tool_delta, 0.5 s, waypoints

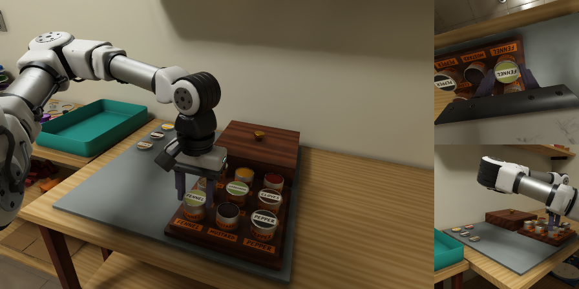R -29 356 420, 0 100 0, -95 0 32, 52. Base. Camera 1302, 2 48 88, 100 -5 0

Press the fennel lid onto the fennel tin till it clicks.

R500500510500500500483 B500500500
